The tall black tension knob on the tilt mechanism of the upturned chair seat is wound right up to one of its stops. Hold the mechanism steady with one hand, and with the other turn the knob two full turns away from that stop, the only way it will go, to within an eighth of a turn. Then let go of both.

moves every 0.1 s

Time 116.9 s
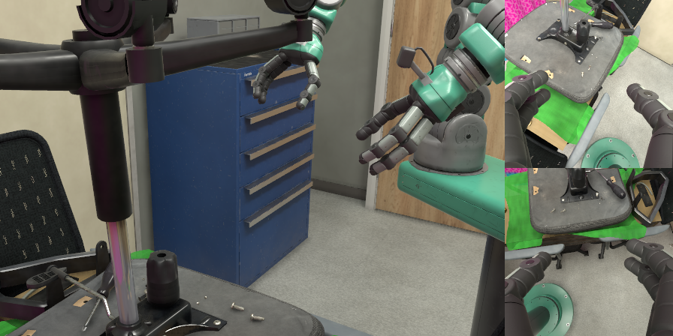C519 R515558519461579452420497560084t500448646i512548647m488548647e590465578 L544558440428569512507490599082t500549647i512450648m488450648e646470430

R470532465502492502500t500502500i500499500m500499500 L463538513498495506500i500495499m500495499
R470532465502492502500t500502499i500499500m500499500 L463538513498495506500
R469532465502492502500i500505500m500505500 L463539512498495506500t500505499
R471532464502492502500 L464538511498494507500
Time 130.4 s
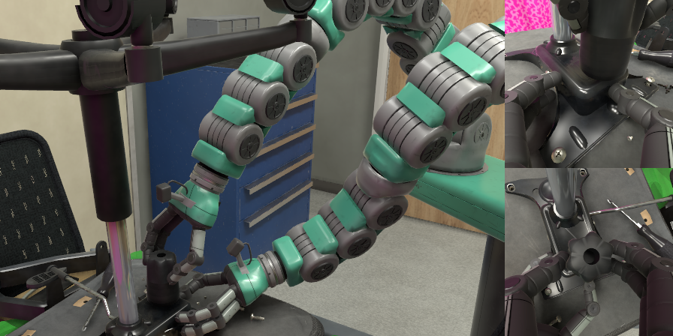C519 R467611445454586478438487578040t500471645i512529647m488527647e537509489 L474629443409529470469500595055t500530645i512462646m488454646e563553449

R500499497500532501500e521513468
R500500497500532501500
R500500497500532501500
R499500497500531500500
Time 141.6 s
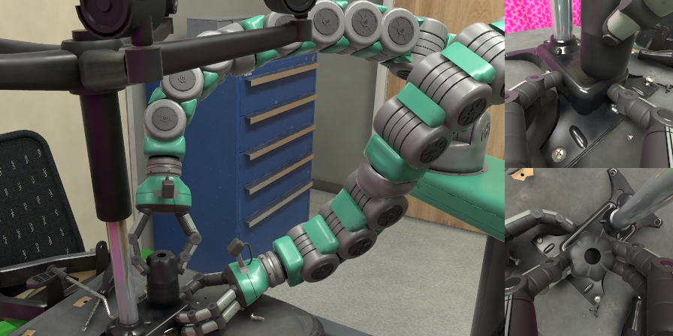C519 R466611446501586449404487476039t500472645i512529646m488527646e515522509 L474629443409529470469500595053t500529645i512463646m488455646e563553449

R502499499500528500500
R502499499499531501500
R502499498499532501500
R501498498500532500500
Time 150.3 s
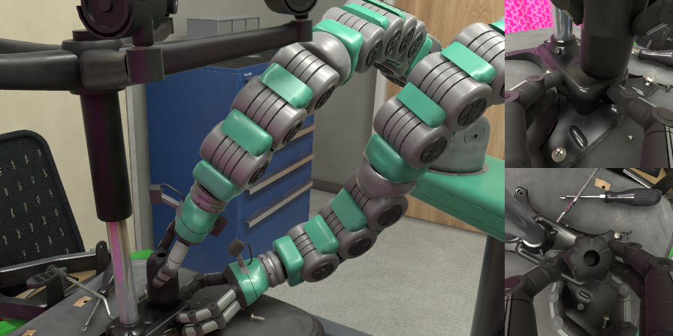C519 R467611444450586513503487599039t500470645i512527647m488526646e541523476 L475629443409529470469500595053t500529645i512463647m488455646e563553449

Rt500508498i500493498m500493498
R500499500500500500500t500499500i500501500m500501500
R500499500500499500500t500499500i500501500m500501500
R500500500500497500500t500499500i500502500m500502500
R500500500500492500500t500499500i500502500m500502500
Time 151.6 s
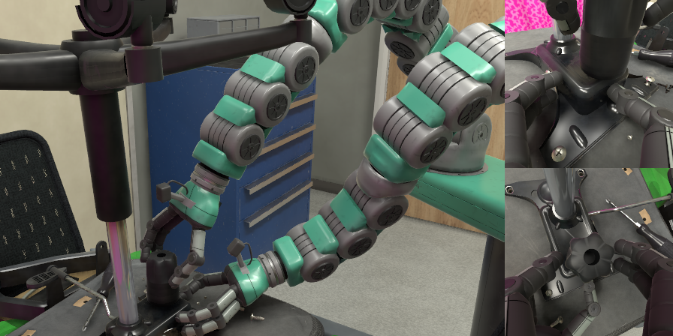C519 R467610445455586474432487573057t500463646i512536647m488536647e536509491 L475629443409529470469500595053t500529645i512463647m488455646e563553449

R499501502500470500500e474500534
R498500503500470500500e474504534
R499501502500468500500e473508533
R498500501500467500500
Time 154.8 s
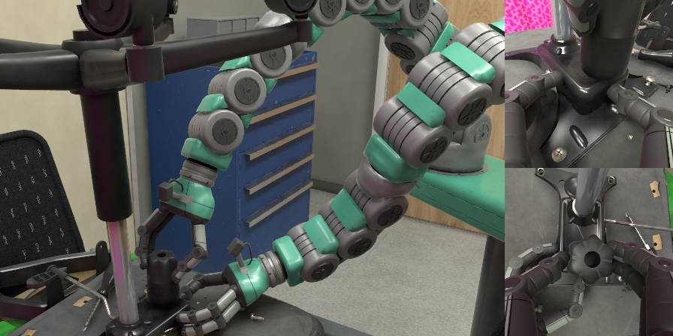C519 R467611445464586464416487552039t500470645i512526646m488527646e529509500 L475629443409529470469500595052t500529645i512464646m488455646e563553449

R502499499500529500500e528499468
R502499499500529500500e529503467
R502500499500530501500e528508468
R501499499500530501500
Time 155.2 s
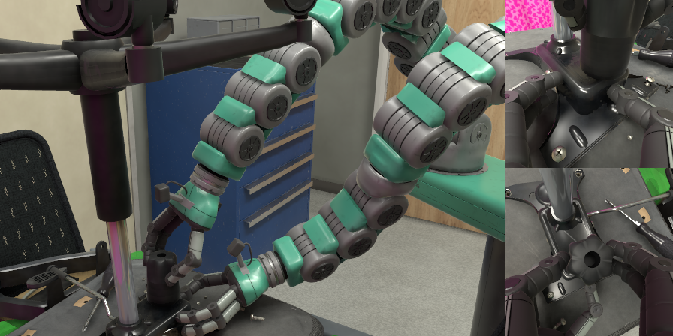C519 R467611445452586481443487581039t500471645i512526646m488527646e539510487 L475629443409529470469500595053t500529645i512463646m488455646e563553449

R501499499500530500500
R502500499500530500500
R502500499500527501500
R502500499500522501500
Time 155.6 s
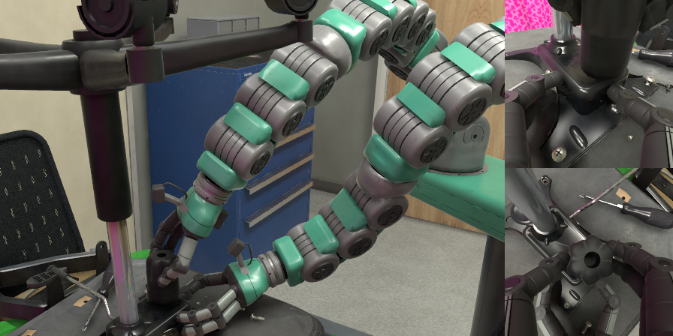C519 R467611444448585499477487596039t500471645i512526646m488527646e545518480 L475629443409529470469500595053t500529645i512463646m488455646e563553449

R502499499500515500500
R501499500
hold
hold
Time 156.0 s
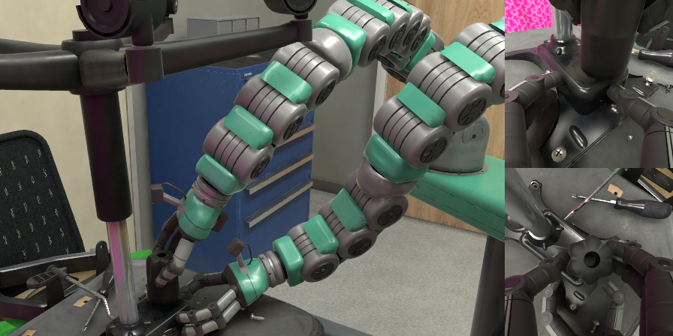C519 R467611444448586504486487598039t500471645i512526646m488527646e544520479 L475629443409529470469500595053t500529645i512463646m488455646e563553449

Rt500525491i500480493m500479493
Rt500510498i500492498m500492498
R502500500501500500500t500499500i500501500m500501500
R502500500501498500500t500499500i500501500m500501500
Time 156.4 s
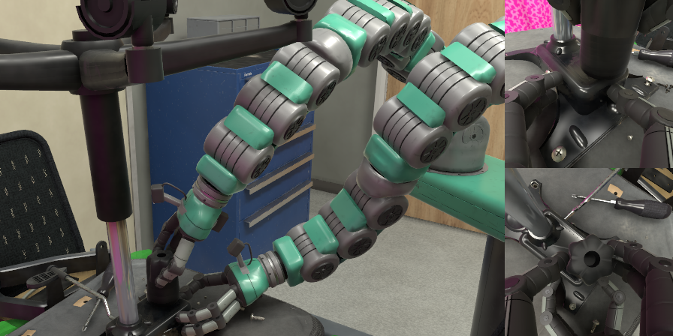C519 R467611444448586504485487598042t500469645i512528647m488528647e544520479 L475629443409529470469500595053t500529645i512463646m488455646e563553449

R501500501500492500500t500499500i500501500m500501500
R501500501500486500500t500499500i500501500m500502500
R501499502500478500500t500496500i500505500m500506500
R499499502500472499500t500494500i500508500m500507500
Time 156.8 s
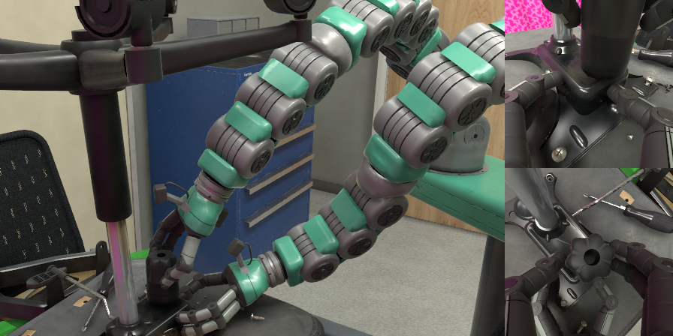C519 R467611445449585492463487592049t500466645i512532647m488532647e545516481 L475629443409529470469500595053t500529645i512463646m488455646e563553449

R499500502500470499500
R500500502500472500500t500498500i500503499
R500499501500472501500i500501500e480488525
R499499502500472500500e477493528
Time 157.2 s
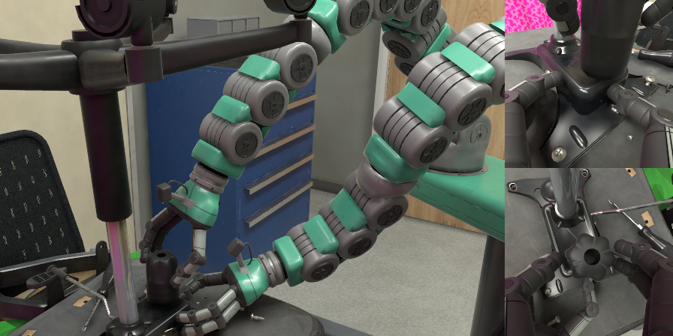C519 R467611445456586472430487570057t500462645i512536647m488535647e538510489 L475629443409529470469500595053t500529645i512463646m488455646e563553449

R498499502500471500500e473496531
R499500502500470500500e471500533
R499501501500469500500
R498500501500469500500
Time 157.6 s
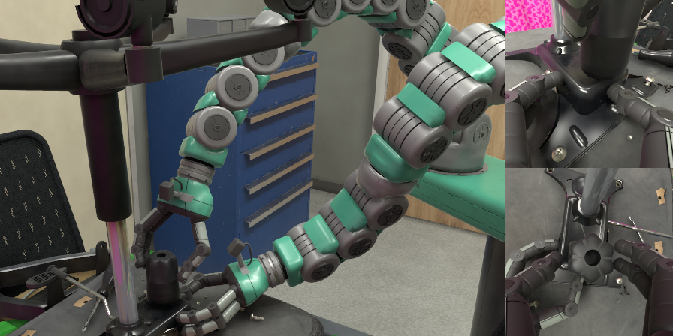C519 R467610445472586457407487535057t500462645i512536647m488536647e527509502 L475629443409529470469500595053t500529645i512463646m488455646e563553449

R497500502500468500500
R496500502500468501500
R498502502500470500500
R498500500500476500500
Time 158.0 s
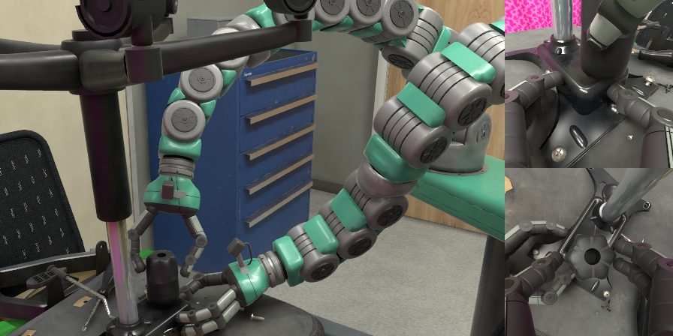C519 R466611446492586449401487493057t500462645i512536647m488536647e517515510 L475629443409529470469500595052t500529645i512463646m488455646e563553449

R498499500499484500500
R500501499500492500500
R500500500500497500500
hold
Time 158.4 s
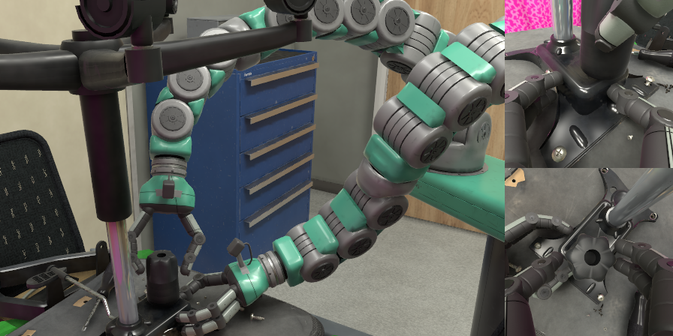C519 R466611445498586449403487482057t500462645i512536647m488536647e514518510 L475629443409529470469500595053t500529645i512463646m488455646e563553449

hold
Rt500504501i500495500m500496500
Rt500505501m500495500
Rt500505500i500495500m500495500
Rt500505500i500495500m500495500
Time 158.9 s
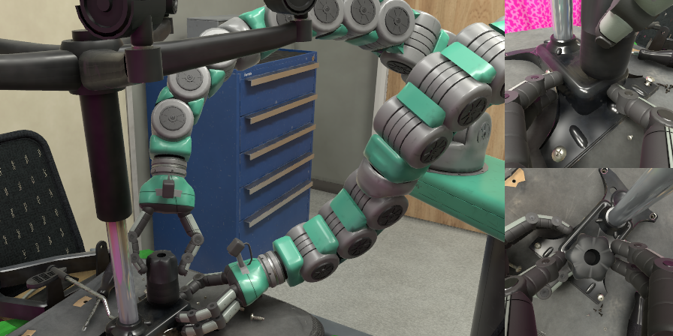C519 R466610445498586448403487482048t500467646i512531647m488531647e514518510 L475629443409529470469500595052t500529645i512463646m488455646e563553449

Rt500506500i500494500m500495500
Rt500501500i500494500m500495500
Rt500499500i500499500m500495500
Rt500511497i500493498m500494498
Rt500524493i500484495m500486496
Rt500534486i500475491m500478492
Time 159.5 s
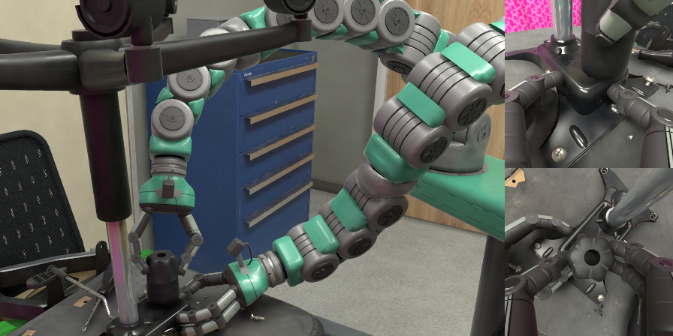C519 R466611445498586449402487482041t500470645i512528647m488527646e514518510 L475629443409529470469500595052t500529645i512463646m488455646e563553449

R500500501500502500500t500533486i500475491m500476492
R500500501500508500500t500533486i500474491
R500500500500515500500t500532487
R501500500500523500500
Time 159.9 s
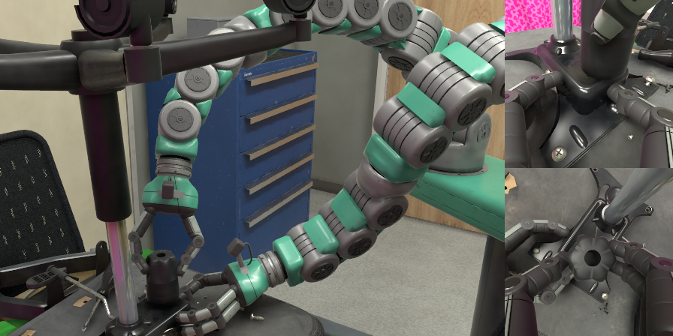C519 R466611445490586449401487496039t500471645i512527646m488527646e516516510 L474629443409529470469500595052t500529645i512463646m488455646e563553449

R502500500500529500500m500476492
R501499500500531500500
R502499499500532500500
R502500499500532500500
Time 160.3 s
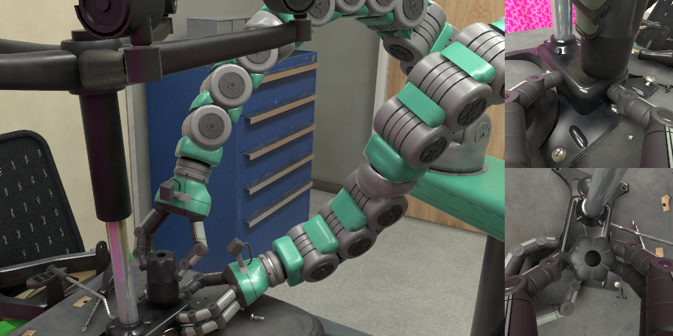C519 R467611445470586458408487538039t500471645i512527647m488527646e525510504 L475629443409529470469500595052t500529645i512463646m488455646e563553449

R501500500500531500500
R501500500500530500500e529498468
R501500499500529500500e529503469
R502500498500529500500e528507470
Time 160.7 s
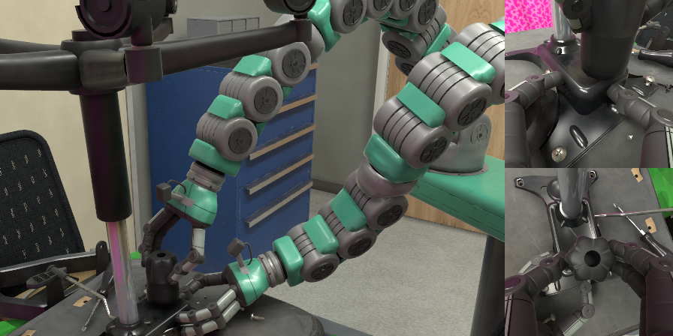C519 R467611445457586473430487571039t500471645i512527647m488527646e536509492 L474629443409529470469500595052t500529645i512464646m488455646e563553449

R501500499500529500500e526510472
R501499499500530501500
R501500499500530501500
R501500499500531501500
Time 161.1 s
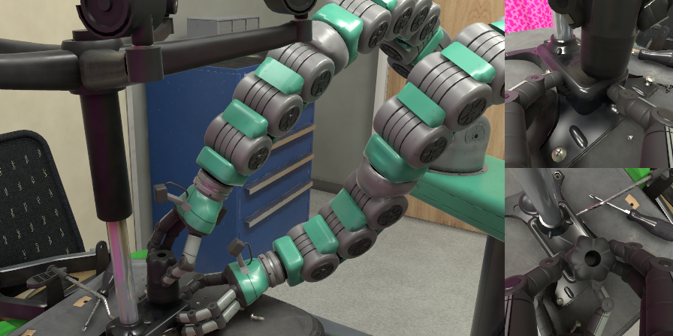C519 R467611445449586493464486592039t500471645i512527647m488527646e544515482 L475629443409529470469500595052t500529645i512464646m488455646e563553449

R501500498500531500500
R501500498500527500500
R500500499499521500500
R500500500499513500500
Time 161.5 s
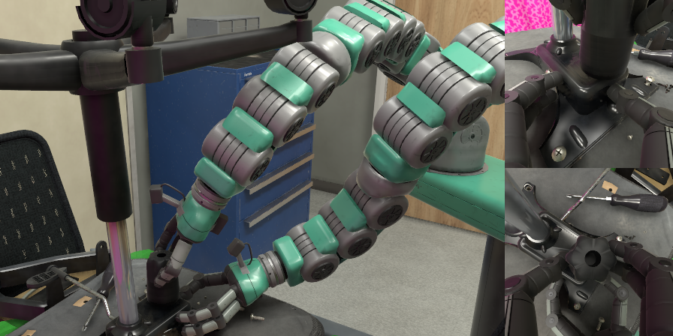C519 R467611444450586509496487599039t500471645i512527647m488527646e542523479 L475629443409529470469500595052t500529645i512463646m488455646e563553449

R501500501500506500500m500475491
hold
hold
Rt500520494i500484495m500484495 Lt500499500i500503500m500504500
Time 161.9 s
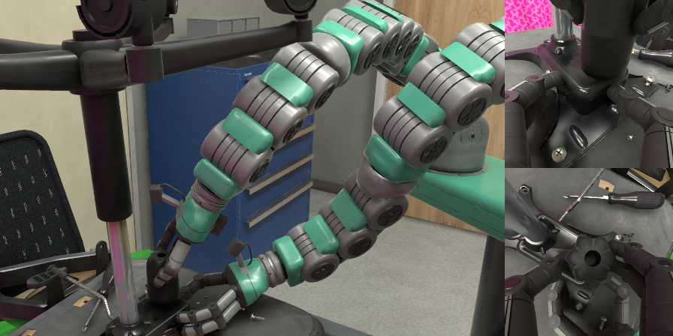C519 R467611444450586511498487599039t500471645i512527647m488527646e541524478 L475629443409529470469500595052t500529645i512463646m488455646e563553449

Rt500503499i500497499m500497499 Lt500499500i500501500m500501500
Rt500499500i500501500m500501500 Lt500501500i500499500m500499500
R500500500t500499500i500502500m500502500 Lt500502500i500499500m500499500
Rt500499500i500502500m500502500 Lt500503500i500498500m500498500
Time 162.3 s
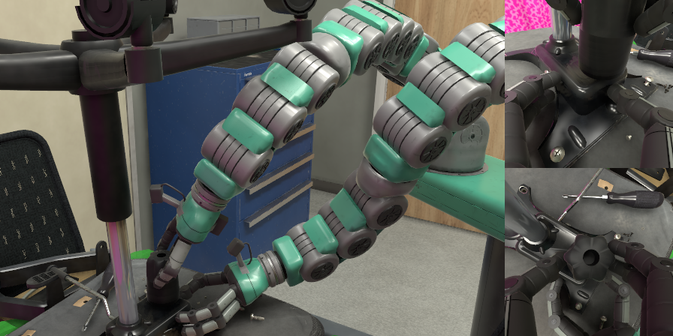C519 R467611445450586511499487599044t500468645i512529647m488528646e542524478 L474629444409529471469500595056t500530645i512461646m488453646e563553449

Rt500499500i500502500m500503500 Lt500504500i500498500m500498500
Rt500494500i500509500m500508500 Lt500511500i500493500m500493500
Rt500486500i500513500m500513500 Lt500519501i500486500m500487500
Rm500512500 Lt500517501i500485500m500487500
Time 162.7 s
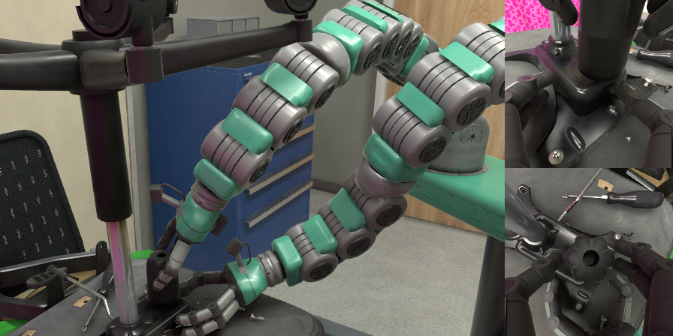C519 R467611445450586511499487599063t500459645i512539647m488538647e541524478 L474629444409529471469500595080t500544645i512451646m488443646e563553449

Rt500494500 L500500500t500511500i500493500m500494500
Lt500505500i500501500m500502500
Lm500505500
R502499500500499500500 L502499500500500499500m500506500
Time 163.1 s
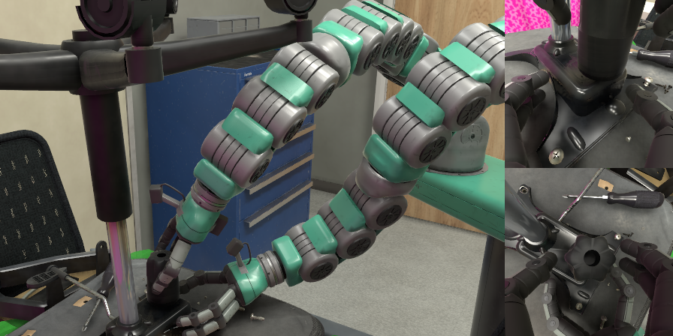C519 R467611444450586511499487599070t500455645i512542647m488543646e541524478 L474629444409529471469500595089t500551646i512449646m488443646e563553449

R508498502500497500500 L507498502m500505500
R514496504500493500500 L513495504500500498500m500505500
R520494509500490500500 L520492506501500497500m500505500
R523492515500488500500 L525490506502500495500m500503500
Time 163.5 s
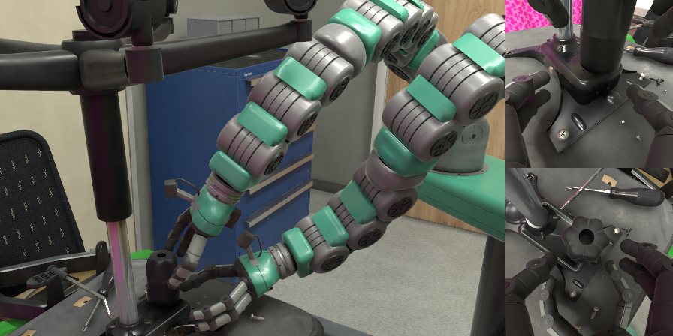C519 R473609447449586505488487598070t500455645i512543647m488543646e549518478 L481627445410532471469500595086t500552646i512449646m488448646e566550446

R522488522501487500500 L528489504502500495500
R518486527501486500500 L529488505502501495500
R515486531500486500500 L529487504501501495500
R512484534500487500500 L529487503501500495500
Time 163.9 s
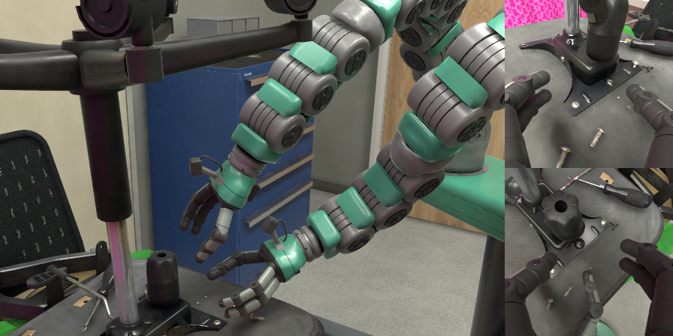C519 R480603458448585494469487594070t500455645i512543647m488543646e559505482 L492622447412539472470500595086t500552646i512449646m488449646e573542440

R509485536501488499500 L528485501502500496500
R506484537501489499500 L528485500502500496500
R503487537501490500500 L527485498501500495500
R501487533501491500500 L524486498501500496500
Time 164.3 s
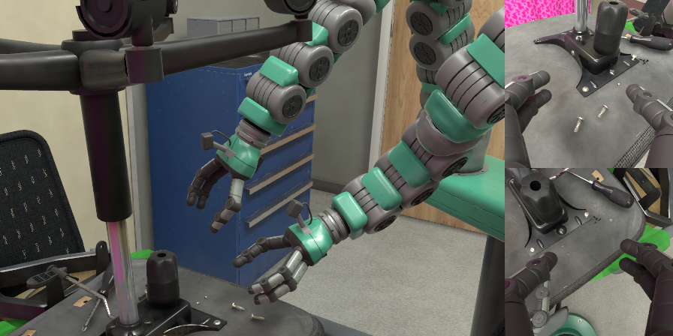C519 R483597473450585487454487588070t500455645i512543647m488543646e558493498 L504615447415545473470500595086t500552646i512449646m488449646e581533435

R500490526501493500500 L519489498501500497500
R499493517500496500500 L512493498501500498500
R499497509 L506496499
L502499500
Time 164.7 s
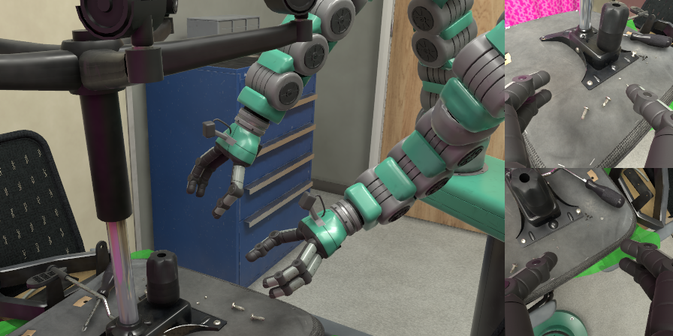C519 R482594479451586484450487585070t500455645i512543647m488543646e556488507 L508613447416547473470500595086t500552646i512449646m488449646e585529433

R500500500
hold
hold
hold
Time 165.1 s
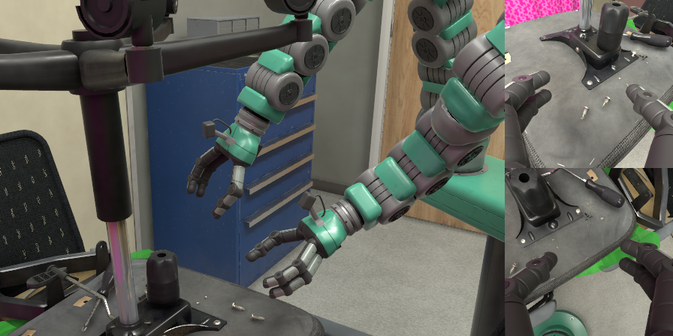C519 R482594479451586484450487585070t500455645i512543647m488543646e556488507 L508613447416547473470500595086t500552646i512449646m488449646e585529433

hold
hold
hold
hold
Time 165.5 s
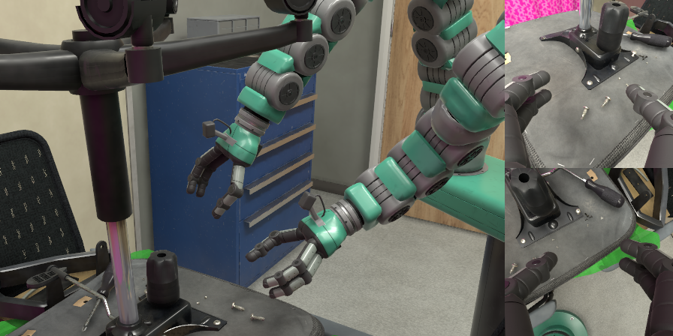C519 R482594479451586484450487586070t500455645i512543647m488543646e556488507 L508613447416547473470500595086t500552646i512449646m488449646e585529433

hold
hold
hold
hold
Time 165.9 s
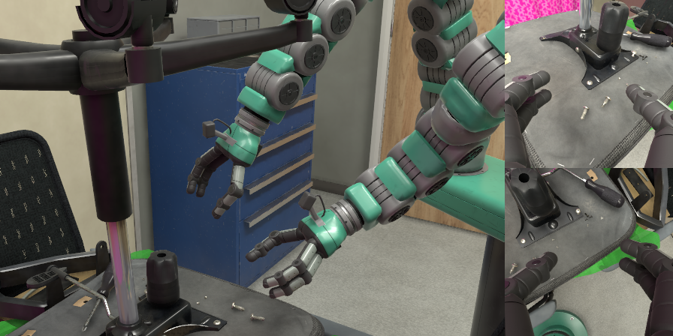C519 R482594479451586484450487586070t500455645i512543647m488543646e556488507 L508613447416547473470500595086t500552646i512449646m488449646e585529433

done
